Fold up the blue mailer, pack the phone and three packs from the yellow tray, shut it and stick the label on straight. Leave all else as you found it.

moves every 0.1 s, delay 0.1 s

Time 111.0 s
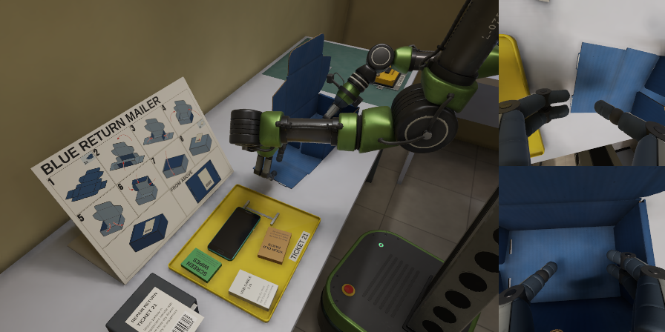C542 R564652485468590530559494581073t500454645i512544646m488544647e674586458 L517656423517597517554477581032t500525629i512476631m488476631e580585381

hold
hold
hold
hold
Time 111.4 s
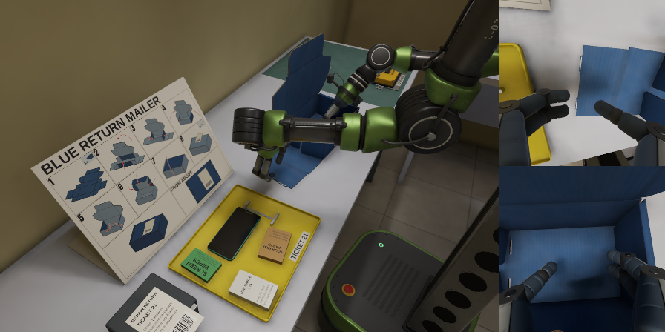C542 R564653485468590530559494581073t500454645i512544646m488544647e674586458 L517656423513598516558480579032t500525630i512476631m488476631e581585381

hold
R502499499 L503499499
R502498499 L503499498
hold
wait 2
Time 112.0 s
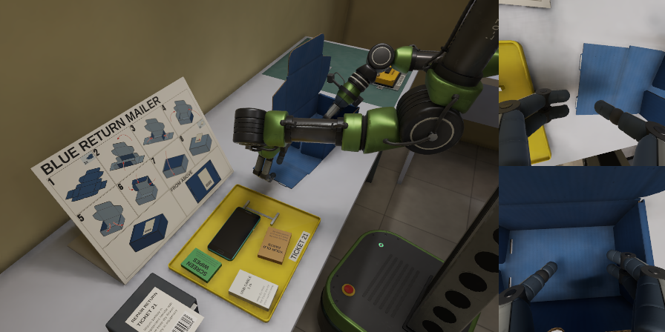C542 R564652485468590530559494581073t500454645i512544646m488544647e674586458 L517656422513598516558480579032t500525630i512476631m488476631e582586380

hold
R499516500500501499500 L499514505501501500500
R497531501499502498500 L498526509501502500500
R497539501 L499531511
R498535501 L502525510501501501500
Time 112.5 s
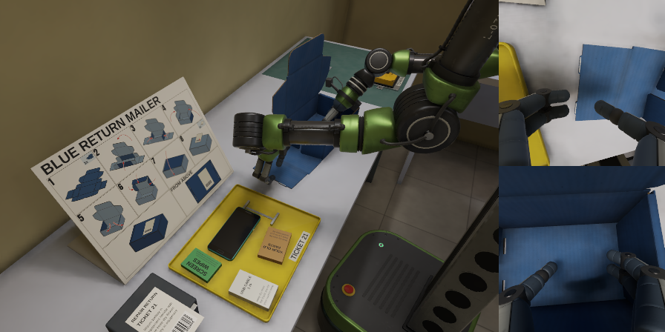C542 R564657485470590530560493580073t500454645i512544646m488544647e673586458 L517661424513598516559479578032t500525630i512476631m488476631e580585381

R500523500 L506515510
L509507510
L509503512
Rm500498501 L509499513500500499500
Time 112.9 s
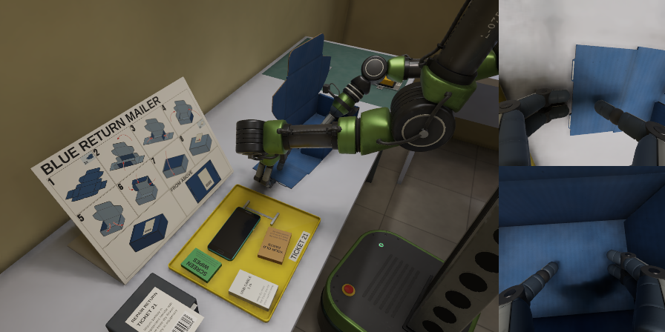C542 R563661485469590530560495580071t500456645i512544646m488546646e670586459 L519666427512598517559479578032t500525630i512476631m488476631e578585382

Rt500498501 L507486512503500497500
Rm500497501 L508472511508500494500
Rt500497501 L510462514512500491500m500505498
Rt500496501m500495501 L514459518515500488500i500508497m500508497
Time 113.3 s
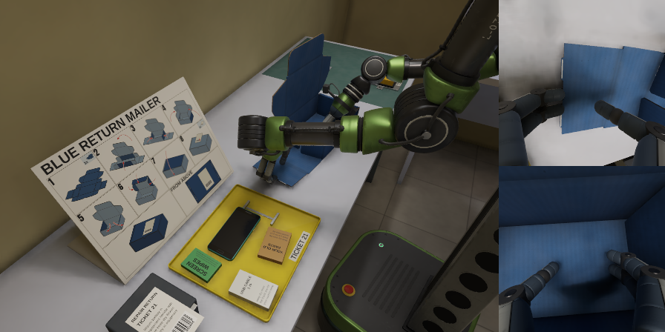C542 R562661485469590530560495580071t500458645i512544646m488547646e670586459 L520661429515597521558474577039t500525630i512469633m488469633e580585382

Rt500495501 L519463525516501487500i500511497m500511497
Rt500494502m500494502 L524473531515501488500i500513497m500513497
Rt500493502m500493501 L524496531i500513498m500514498
L521520527504500497500i500509500m500510500
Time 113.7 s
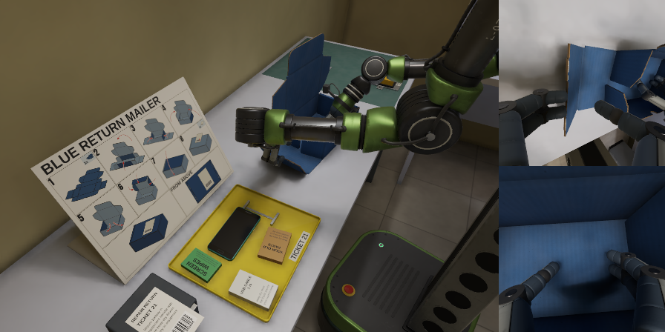C542 R563661485468590530560495580071t500458645i512544646m488547646e670586459 L525648436526590535555456572031t500525630i512477628m488477627e581585381

Rt500493501m500493501 L514539519496500502500m500503503
L509548513491500506500i500495506m500496505
Rt500494501 L506538510490500508500i500494503m500496503
L507527510491500507500i500493502m500495503
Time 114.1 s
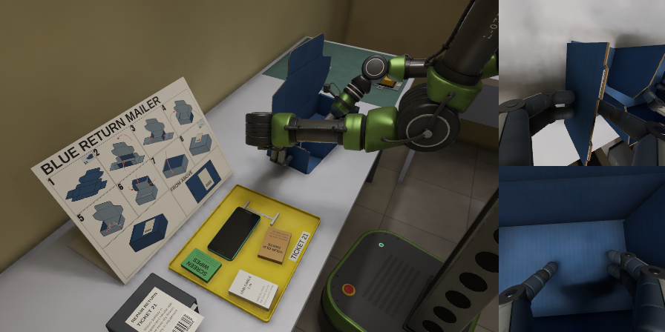C542 R563661485468590529560495580072t500455646i512544646m488544646e670586459 L530659442524592532556460573026t500525630i512482629m488482629e582586382

L508506510498500502500i500494501m500495503
L509487510505500496500i500495501
Rm500493501 L509474511511500491500m500499502
Rt500493500 L510467513514500489500
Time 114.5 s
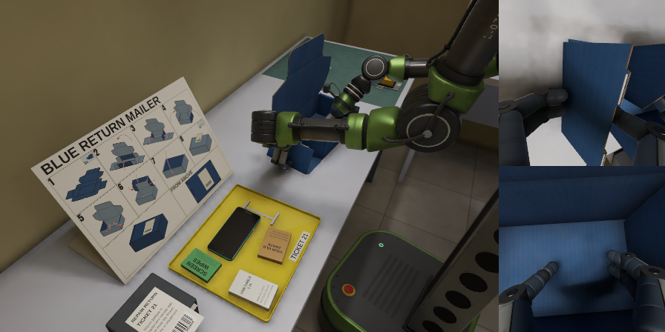C542 R563661485468590529560495580071t500456646i512544646m488545647e670586459 L532661444522593529557463574036t500525630i512472631m488471633e583586382

Rt500492500 L512466516514500489500i500503500m500506499
L512465516512499491500t500507500i500496499m500499498
L504460507507497501500t500513507i500490506m500490507
L492454493501495511500t500512508m500487509
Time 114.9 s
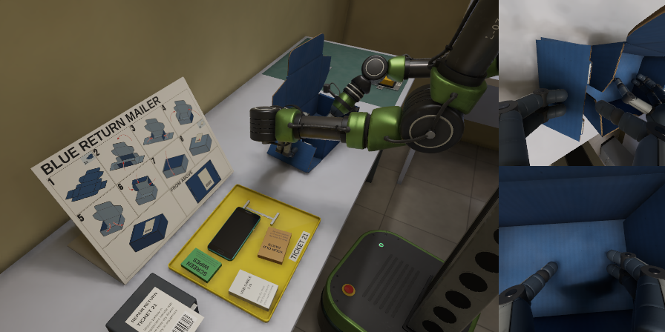C542 R563661485469590530560495580072t500455646i512544646m488544646e670586459 L535650449531585542552448568040t500528630i512472631m488471632e583586382

L478456479499492520500t500508506i500492506m500489508
L467464469500491523500m500495504
L459479463504490523500m500499501
L455493462508490520500i500500501m500502500
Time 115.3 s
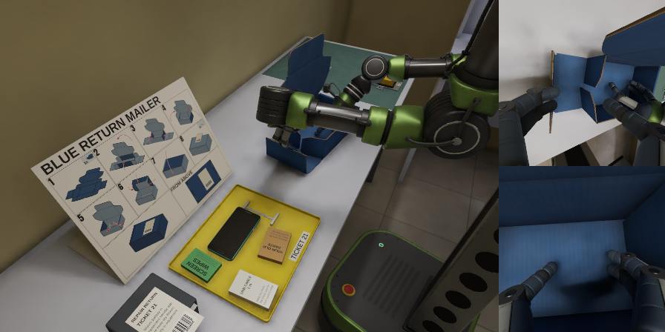C542 R563661485469590530560495580072t500455645i512544646m488544646e670586459 L529637443510589544556458572062t500538637i512462638m488457641e592586378

L457506467515489514500m500504498
L461514474522488509500m500504497
L468520482527488503500
L473523487529488499500m500501499
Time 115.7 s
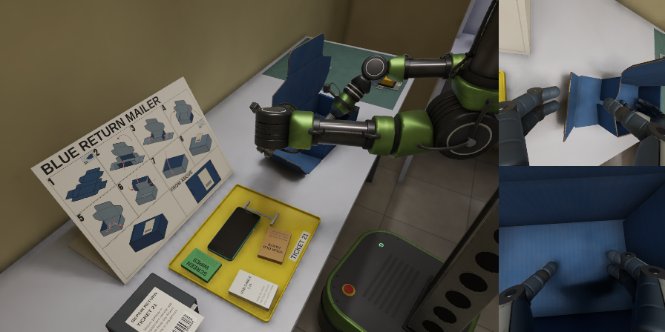C542 R563661485469590530560495580072t500455645i512544646m488544646e670586459 L515638433491581559554454571060t500538637i512462639m488462639e595586378

L476524491530488497500
L479523493529489497500
L484517495521492498500
hold
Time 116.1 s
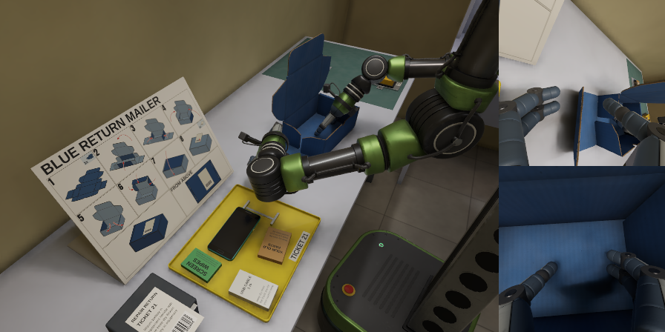C542 R563661485469590530560495580072t500455645i512544646m488544646e670586459 L508644430484558580544432558060t500538637i512462639m488462639e587586378

hold
hold
hold
hold
hold
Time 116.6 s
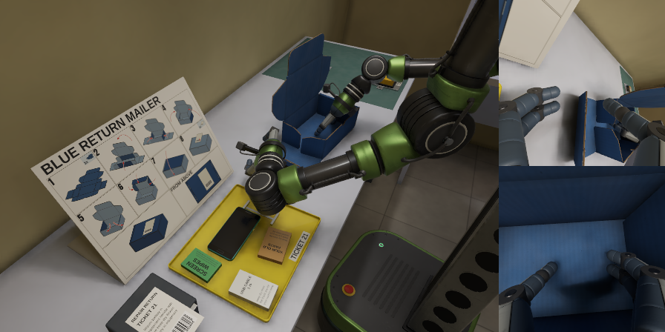C542 R563661485469590530560495580072t500455645i512544646m488544646e670586459 L506646430482553583543428555060t500538637i512462639m488462639e583586378

hold
L498501501
L498501502
hold
L498501501
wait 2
Rt500493500
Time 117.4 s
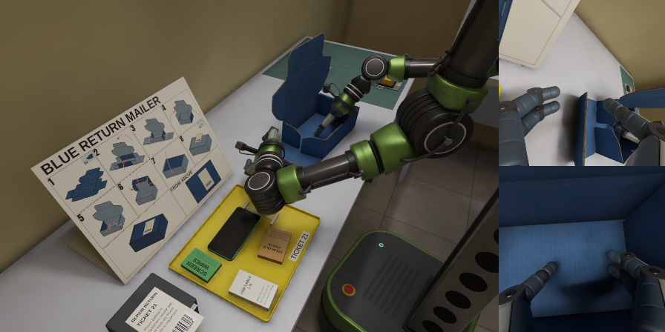C542 R563661485469590530560495580072t500455645i512544646m488544646e670586459 L506646430482553583543428555060t500538637i512462639m488462639e582586378

L499505500498500502500
L496515499489500508500
L494527497480500515500
L492535495473501520500
L495535499474501520500
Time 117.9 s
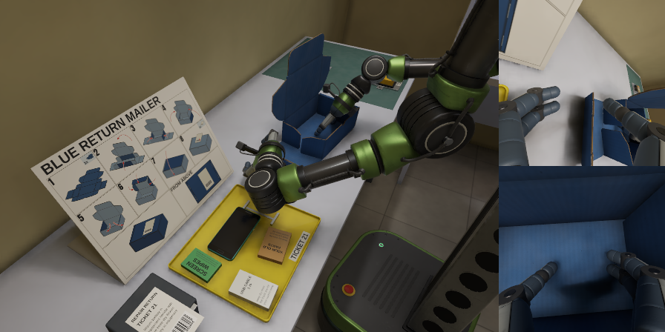C542 R563661485469590530560494580072t500455645i512544646m488544646e670586459 L505649429479559578547436561060t500538637i512462639m488462639e583586378

L506526511484501512500
Rt500493501 L517515524497500502500
L521504528511500491500t500501501
L521498526520500483500
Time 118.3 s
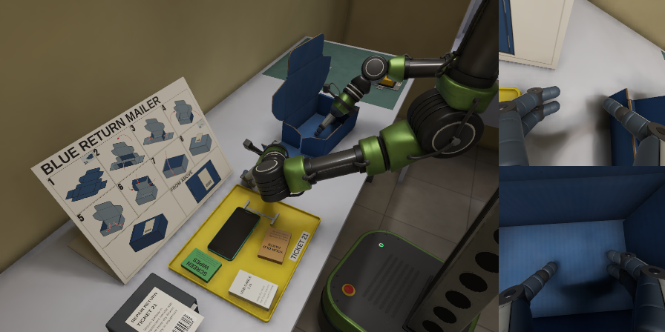C542 R563661485469590530560494580072t500455645i512544646m488544646e670586459 L506658431469569565556458571059t500538637i512462639m488462639e588586378

L518494524525500479500
L519494525526500479500
L522494529524500481500
Rt500492501 L527494534520500484500
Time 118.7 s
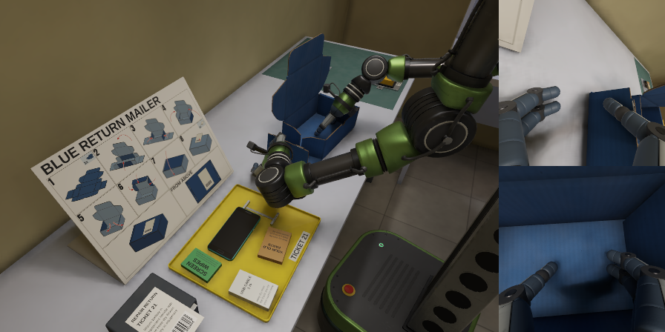C542 R563661485469590530560495580072t500455645i512544646m488544647e670586459 L512657439481558579546434559059t500539638i512462639m488463638e584586379

L529490538515500488500m500497501
L530485539509500493500
L530480538501500499500
L531478538495500504500t500501500m500502500
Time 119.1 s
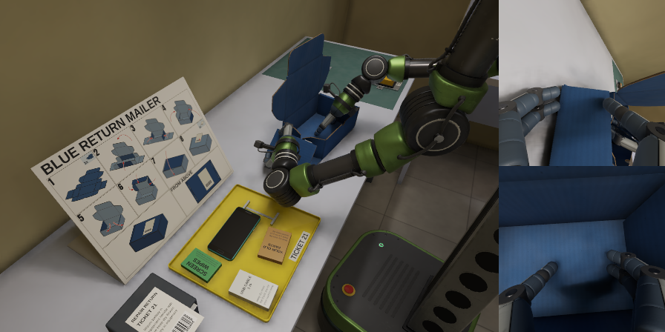C542 R563661485469590530560495580072t500455646i512544646m488544647e670586459 L520653450488545588536419546061t500539638i512462639m488459639e584586380

L533482540488500509500m500503499
L530485539486500512500
Rt500492500 L524491530488500511500m500503499
Rt500492500 L516495521492500508500m500504500
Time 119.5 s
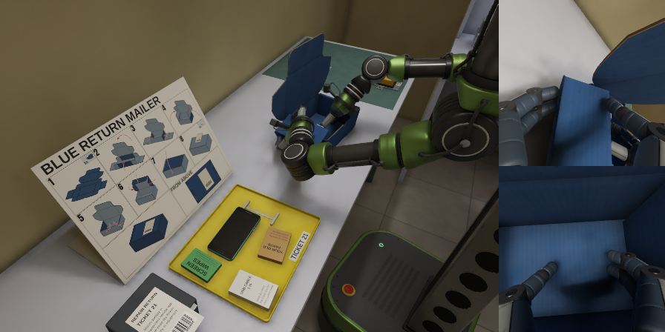C542 R563661485469590530560495580072t500455646i512544646m488544647e670586459 L530648463484553583541427554063t500540638i512461639m488459639e597586375

L508499511m500504500
L503501506496500504500m500505500
L503506506489500509500m500507500
Rt500492500 L503511507481500514500t500495495i500504496m500506500
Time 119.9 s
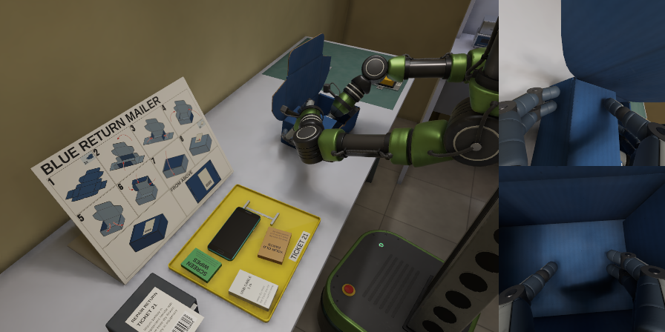C542 R563661485469590530560495580072t500455646i512544646m488544647e670586459 L534646467480558579546435560063t500540638i512462639m488457639e601585372

L502517508477500518500t500494499i500504500m500508500
L500521506477500518500i500503500
L497523504480500516500t500498502
L495523502484500513500
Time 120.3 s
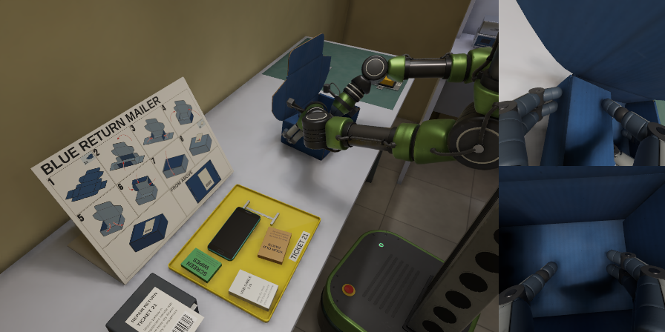C542 R563661485469590530560494580072t500455645i512544646m488544647e670586459 L535650469469569565555458572056t500535636i512465638m488460639e602585369

L494519500490500508500t500499499i500501499m500505498
L494514498494500504500
Rm500495501 L494511496496500503500t500498499m500502499
L495510495495500503500
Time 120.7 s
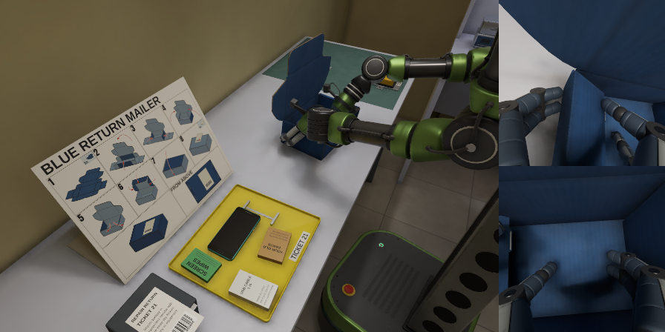C542 R563661485469590530560495580072t500454645i512544646m488543646e670586459 L533656469461574555559474576052t500534636i512466637m488466637e600585369

L494512493493500505500t500499499i500500499m500501499
L494513492492500506500
Rt500493500 L495514494493500505500t500498499
Rm500496501 L497514496495500504500t500497499i500501499m500501499
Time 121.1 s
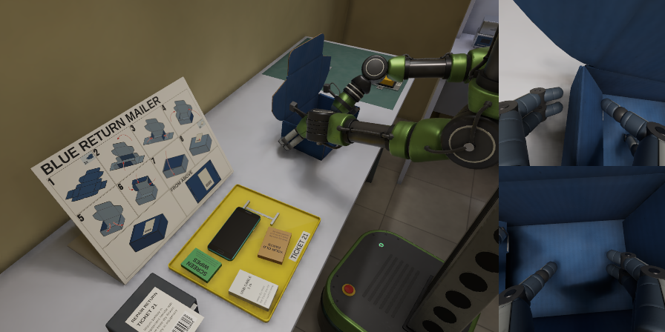C542 R563661485469590530560495580072t500454645i512544646m488543646e670586459 L532660467458575550560482578051t500534635i512467637m488467637e600585370

L498516497497500503500i500502499m500502499
L498518498498501503500t500496498i500502499
L499518498497501504500t500495498i500503499m500502499
Rt500494500 L499519499497502506500t500495498m500502499
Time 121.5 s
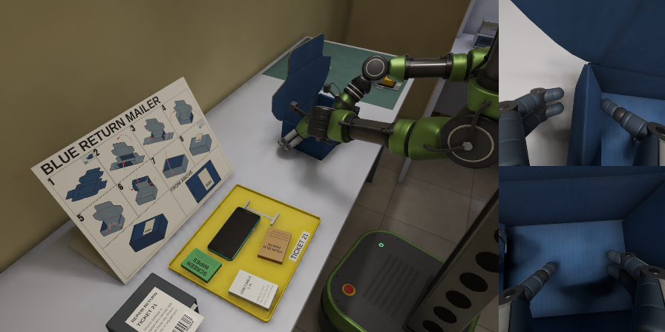C542 R563661485469590530560494579072t500454645i512544646m488543646e670586459 L531661466456578544560489579048t500533634i512468636m488468635e599585370

Rm500497501 L499518499496502508500t500495498i500503499m500503499
L499517500497502508500t500494497i500503498m500503498
Rt500495501 L499517500
Rm500498501 Lt500494497i500502498m500502498
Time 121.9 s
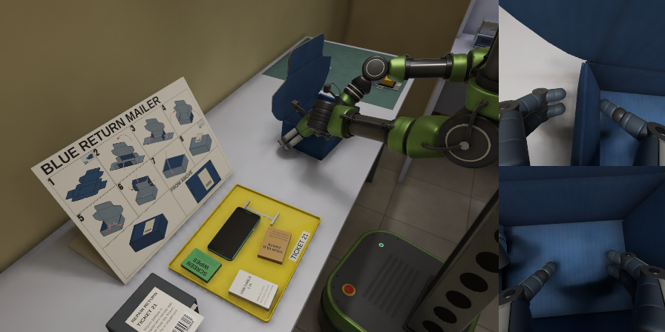C542 R563661485468590531560494579072t500454645i512544646m488543646e669586459 L531661465453580538561498579042t500531633i512471634m488471634e598585370

L499516501504500504500t500491493i500507494m500507494
Lt500487492i500511494m500511494
Rt500495501 Lt500488494m500510496
Lt500502503i500499502m500499502
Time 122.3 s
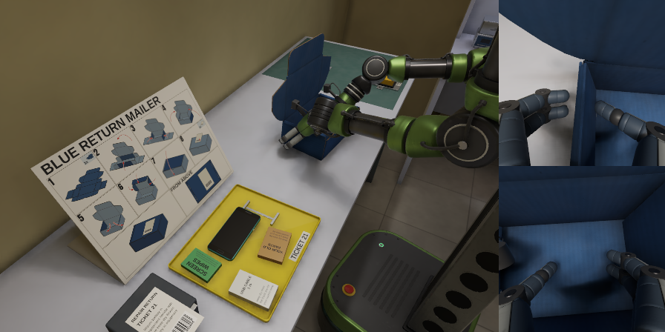C542 R563661485468590530560495580072t500455645i512544646m488544646e669586459 L531661465452580536561501579028t500523627i512478629m488478629e598585370

Lt500506505
Lt500506504i500499502m500499502
L500511500506501501500t500500501i500500501m500501500
L500505500t500493497i500504499m500505499
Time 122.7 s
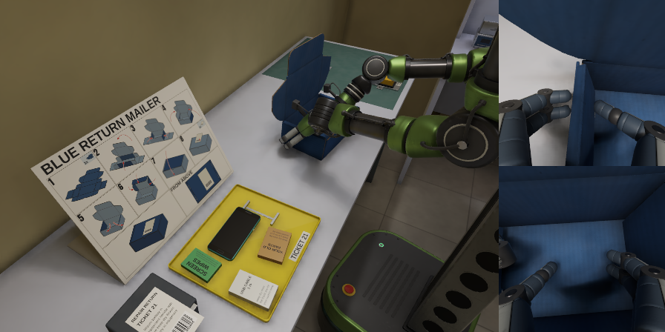C542 R563661485468590530560495580072t500455646i512544646m488544646e670586459 L531662465451579536561502579029t500524630i512478630m488478630e598585370

L499499499506501501500t500488494i500507497m500507497
L498492500t500485492i500510496m500509496
Rt500495500m500498501 L498490500504502503500t500490494i500507497
Rm500498502 L499491500t500492495i500506497m500506497
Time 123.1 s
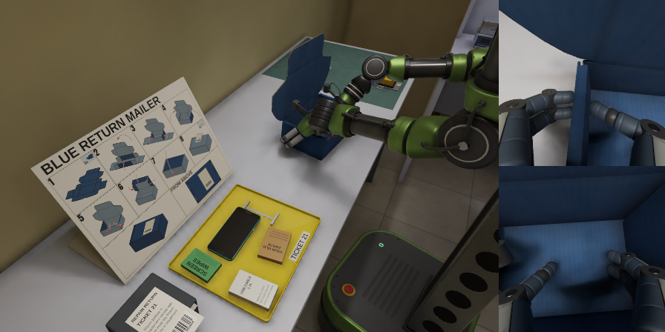C542 R563661485468590530560495580072t500455646i512544646m488544646e670586459 L531661465451579537560500580014t500515626i512485628m488485628e599585369

Lt500496498
L500500501t500493498i500509497m500509497
L500502501t500493499
L500503501m500509497
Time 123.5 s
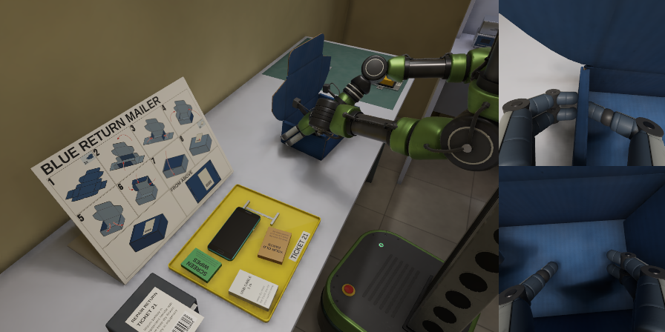C542 R563661485469590530560494580071t500456645i512544646m488545647e670586459 L531659465450577540562500579005t500510623i512488627m488488627e600585368

Lt500492497i500509496m500510496
Rm500497501 Li500510496
Lt500492496m500511496
Rt500493501
L499505501499500500500t500494497i500508496m500509496
L500509501497499501500t500496499i500507497m500507497
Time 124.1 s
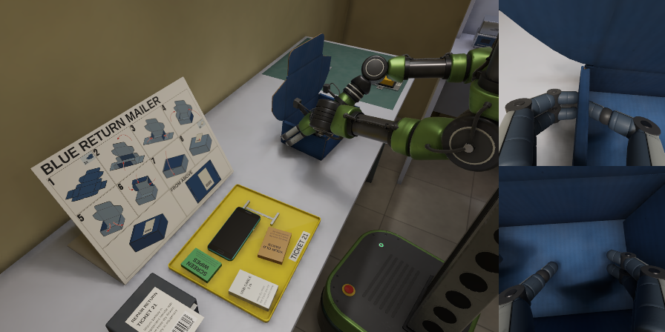C542 R563661485469590530560494579071t500456645i512544646m488545647e670586459 L531659465449576540562499579004t500509625i512488629m488488628e600585368

L500514501496499502500t500497500i500505498m500506498
Rt500493500m500497500 L500517501t500499501i500504499m500505499
L500520501t500499501m500504499
L500519500t500498500i500503500m500503500
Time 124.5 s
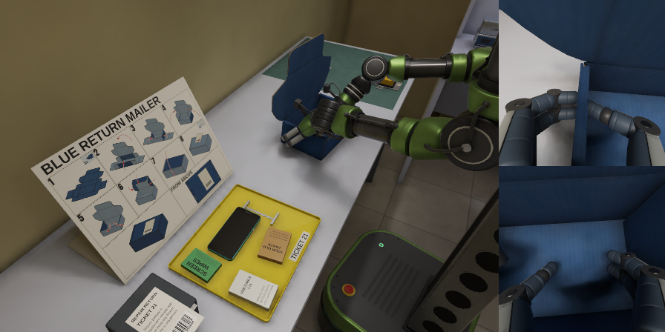C542 R563661485469590530560494580072t500455646i512544646m488544647e670586459 L531660465448576538561503579005t500510626i512488628m488489628e599585368

Rt500493500m500496501 L500520500t500498499
L500519501500500501500m500503500
L500516501t500499499i500502499m500502499
Rm500497501 L499512501t500499500i500501500m500501500
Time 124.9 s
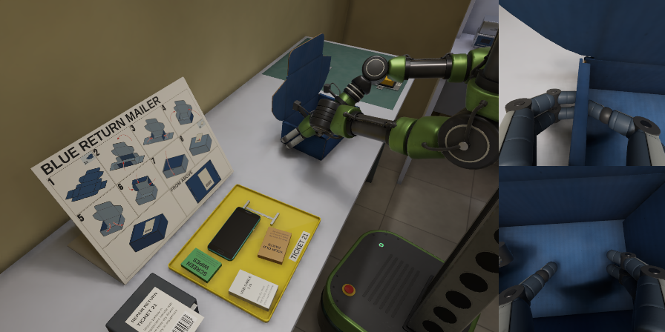C542 R563661485468590530560495580072t500455645i512544646m488544646e670586459 L531662465449578535560504580005t500510627i512488630m488488630e598585370

L499507501t500501501i500499500m500499500
L499499501503501502500t500503500i500498499m500498499
L499492501505501502500t500501500i500500499m500500499
L499488501505500501500t500502500i500499500m500499500
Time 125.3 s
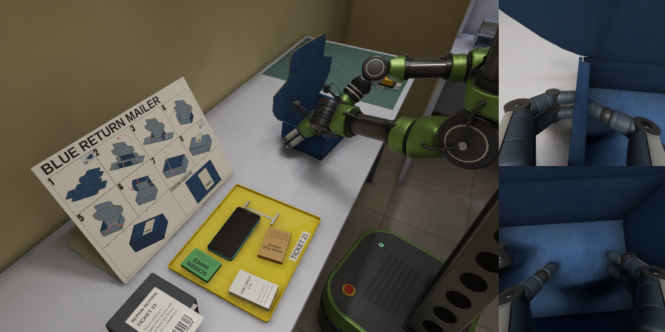C542 R563661485469590530560494579072t500455645i512544646m488544646e670586459 L531662465450579535561504579008t500512628i512486630m488487630e599585369

Rt500494501 L499487501505500500500t500509501i500492501m500492501
Lt500512502i500487501m500487501
Lt500511502i500490501m500490501
Li500495500
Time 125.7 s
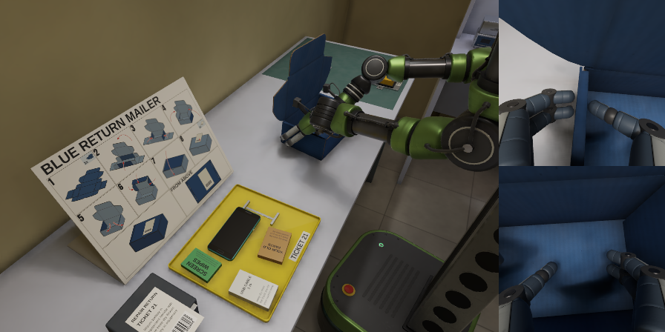C542 R563661485469590530560495580072t500455645i512544646m488544646e670586459 L531658465450577539561500579022t500519628i512480630m488480630e600585368

Rm500497502 Li500499500
hold
Lt500501500
hold
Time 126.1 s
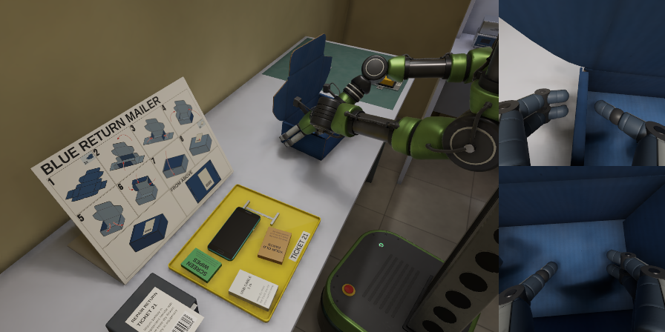C542 R563661485469590530560495580072t500455645i512544646m488544647e670586459 L531658465450577539561499579033t500525630i512475630m488475631e600585368

R503514499t500491500i500501500m500499501 L499500500t500502500i500499500m500499500
R502502498t500487500i500505500m500503501 L502487495t500510504i500490504m500490504
R501483496500501498500t500486500m500504501 L506467487t500512507i500487508m500487508
R500464495t500486500m500506501 L507452476498500498500t500511507
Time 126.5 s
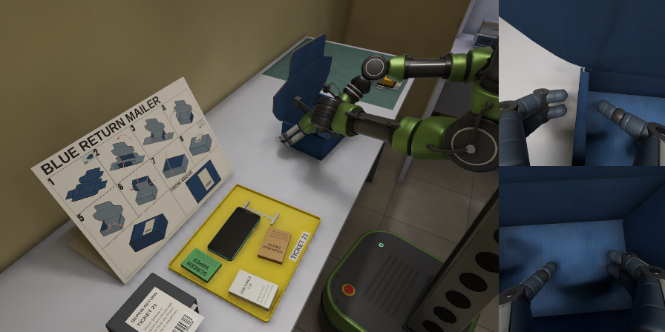C542 R563661485470591530560494580077t500451646i512546646m488544647e670586459 L532656464450577539561500579043t500531632i512471633m488471633e601585367

R499446497501501500500t500495500m500504500 L506445466497500496500
R503439500t500505500m500502499 L497452455495500493500
R506440504t500508500 L485464448492500490500
R514450515m500500499 L473475443490500488500
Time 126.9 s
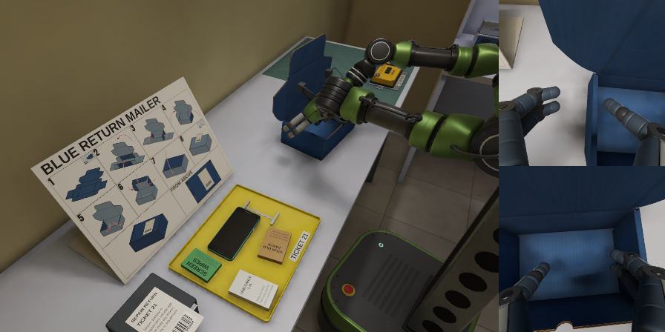C542 R563646484470591530561494579087t500445646i512549646m488549647e673586459 L532641453454581537561499579060t500539637i512462638m488462638e609583361

R523463529 L467482442489500487500
R531474539 L472487453491500490500
R535480544 L483493470
R537482545 L493497486
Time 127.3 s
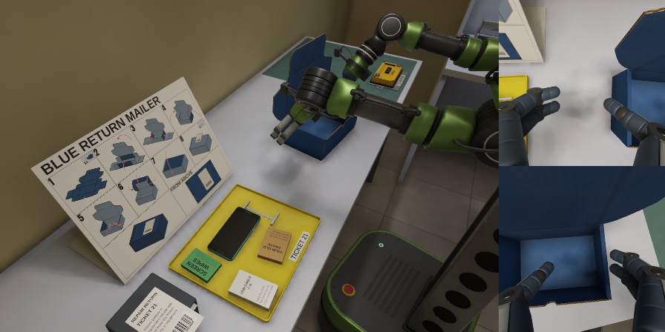C542 R570634493470591530561494579082t500449646i512549646m488549647e676585456 L524635437465589529561499579060t500539637i512462638m488462639e611584368

R537483545
R530487536
R519492522
hold
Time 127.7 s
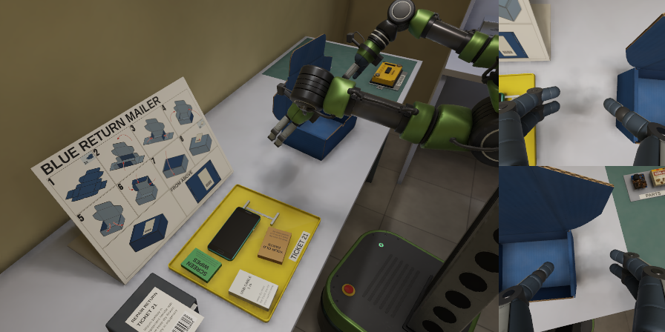C542 R580629506470591530561494579082t500449646i512549646m488549647e677585452 L523634435466590527561500579060t500539637i512462638m488462639e610584370

hold
hold
hold
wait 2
L502499499
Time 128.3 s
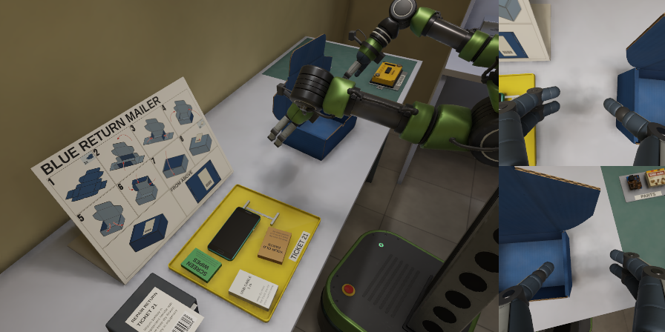C542 R581628508470591530561493579082t500449646i512549646m488549647e676585452 L523634435466590527561500579060t500539637i512462638m488462639e610584370

hold
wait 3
Lt500503502i500497502m500497502
Lt500513507i500489506m500492505
Lt500525509i500475509m500475509
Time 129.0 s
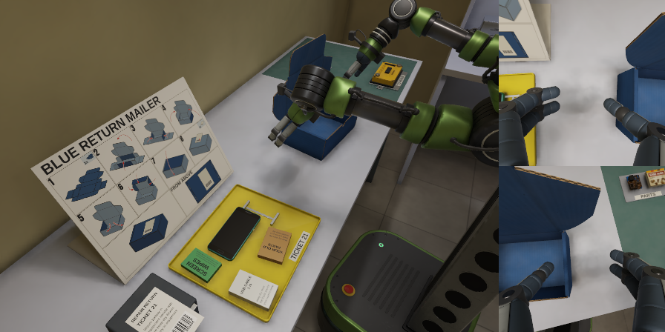C542 R581628508470591530561493579082t500449646i512549646m488549647e676585452 L523634435466590527561500579061t500540638i512461639m488461639e610584370

Lt500527506i500470506m500469506
Lt500522502i500479503m500478503
Li500490500m500489500
Lt500506499i500495499m500495499
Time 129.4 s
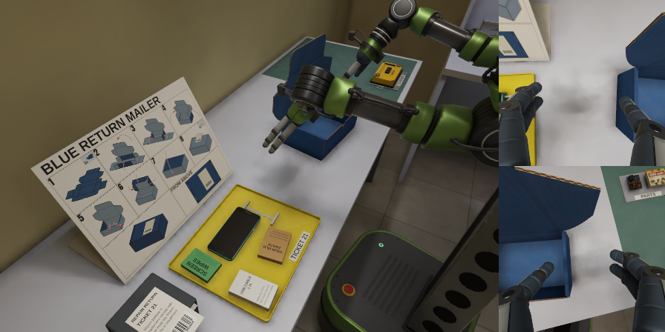C542 R581628508470591530561493579082t500449646i512549646m488549647e676585452 L523634435466590527561500579121t500569646i512431647m488431647e610584370

hold
Li500498500m500498500
Rt500498501i500502501m500502501 Lt500501500i500499500m500499500
Rt500491502i500509502m500509502
Rt500483501i500516501m500513501
Rt500483500i500516500m500521499
